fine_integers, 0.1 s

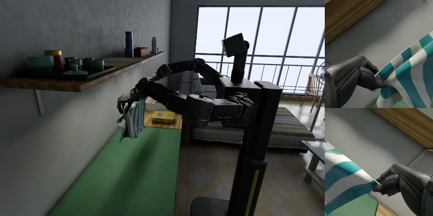R 619 -218 1162, 24 19 -95, 96 8 26, 0, tips 13 34 106, 18 44 106, 4 41 105, -11 38 102, -24 40 92. L 626 197 1162, 24 -16 -96, -96 10 -26, 2, tips 11 -26 106, 18 -41 105, 3 -42 107, -10 -38 103, -23 -40 92. Base. Camera 302 1019 1500, 14 -93 -35, -99 -16 2
61917,-21808,116249,20485,22665,4727,0,1276,3415,10554,1813,4428,10614,443,4137,10483,-1056,3809,10220,-2364,4004,9210,62624,19746,116227,-20181,22710,-4351,222,1145,-2637,10620,1794,-4080,10503,280,-4158,10720,-1041,-3836,10268,-2322,-4006,9181,0,0,0

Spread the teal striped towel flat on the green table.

61842,-21724,116315,20462,22660,4704,0,2006,8028,7289,1464,1574,8998,412,2997,9810,-1056,3804,10221,-2358,4001,9210,62549,19849,116260,-20185,22712,-4390,0,1342,-4000,10262,1718,-3510,10291,391,-3520,10418,-1037,-3818,10259,-2359,-4055,9176,813,-2632,-22
